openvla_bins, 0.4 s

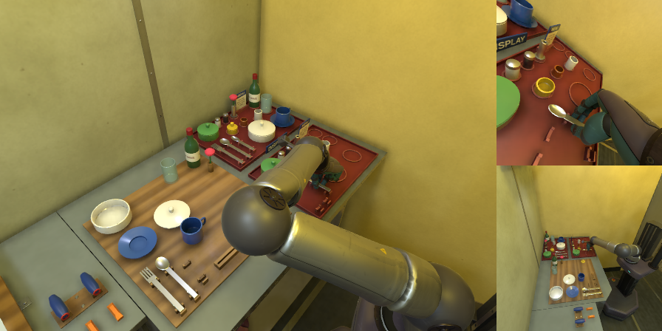R 217 54 963, 1 73 69, 69 -50 52, 7, tips 15 34 124, 24 56 126, 6 57 125, -10 43 56, -22 42 51. Base. Camera 707, 1 -74 -67

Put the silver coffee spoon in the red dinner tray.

128 130 130 128 128 128 0 128 128 128 128 128 128 128 128 128 128 128 128 128 128 128 128 128 128
